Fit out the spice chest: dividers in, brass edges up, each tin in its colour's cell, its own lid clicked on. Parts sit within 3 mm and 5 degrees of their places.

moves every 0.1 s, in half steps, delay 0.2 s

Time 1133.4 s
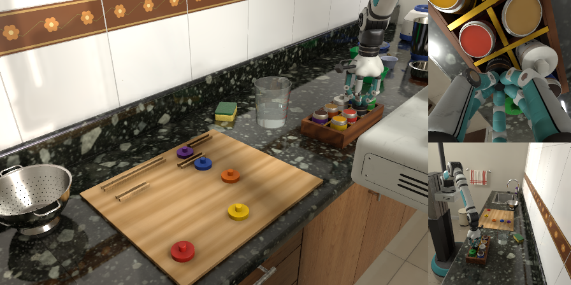C530 R614629536500600500558500582014t500485647i514495646m508512647r491512647l486495647e609497461

R486464487r496505500
R467466473m503503499r498503500
R445474459
R424484446
R410490436
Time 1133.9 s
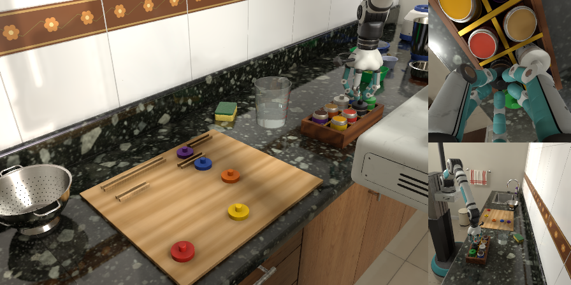C530 R609622532500600500558500582026t500479647i520493646m512517647r488517647l480494647e605488456

R403494428
R399498425
R399502425
R399504425
R399504425
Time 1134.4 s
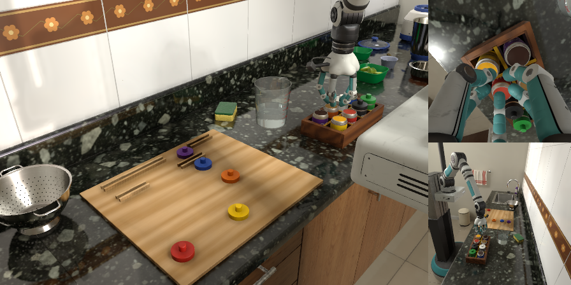C530 R583621514501600500558499581026t500479647i520493646m513517646r488517647l480493647e591479448

R399504428
R399506428
R400508427
R400510427
R400510427
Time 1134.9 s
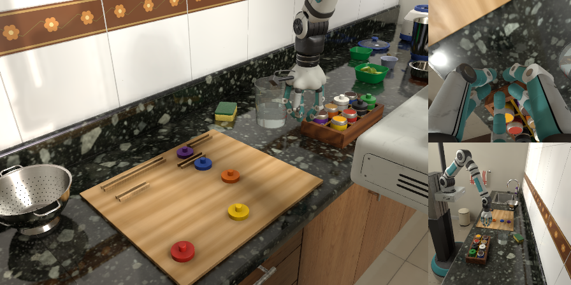C530 R555622494501600500558499581026t500479647i520493646m513517646r488517647l480493647e576475440

R399510428
R400512427
R404514430
R408516432
R420516442
